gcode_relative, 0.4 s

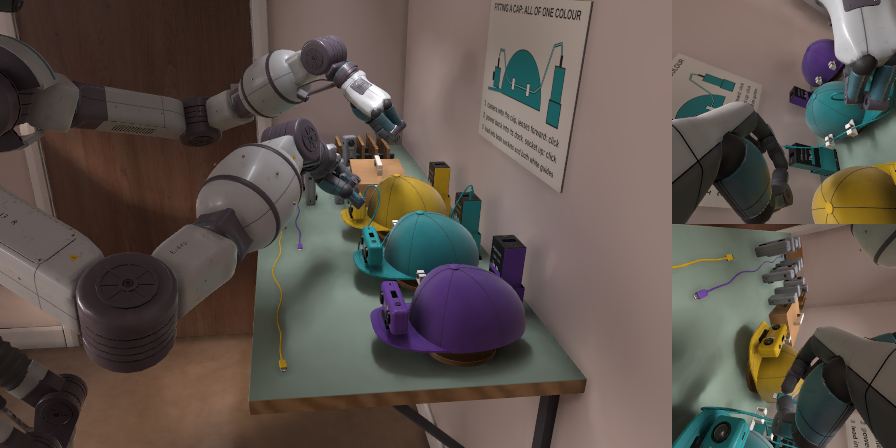R 831 62 149, 74 3 -67, -1 100 4, 0, tips 25 44 134, 27 70 135, 9 56 79. L 915 183 244, 55 10 -83, -38 92 -14, 0, tips 23 -50 133, 28 -66 135, 9 -55 86. Base. Camera 669 -1065 573, 9 92 -39, 100 -9 0

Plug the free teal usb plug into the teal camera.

T1 G91 G1 X9.4 Y-26.5 Z-3.8 A0.4 B-6.2 C-0.3 S0.3
T1 M100 (thumb) -0.3 -1.5 0.5
T1 M100 (index) -0.4 1.7 1.2
